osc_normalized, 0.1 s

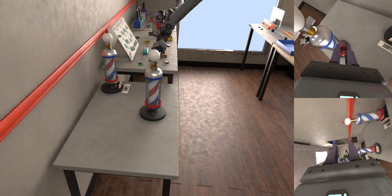R 362 61 441, 59 81 0, 0 0 -100, 34. L 340 565 306, 36 62 -70, 48 -77 -42, 20. Base. Camera 252 1806 822, 8 -84 -54, -100 -10 0

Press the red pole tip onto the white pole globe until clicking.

[0.000, 0.000, 0.000, 0.000, 0.000, 0.000, 0.27, -0.017, 0.036, 0.087, 0.035, -0.077, 0.044, 1.00, 0.000, 0.000, 0.000]
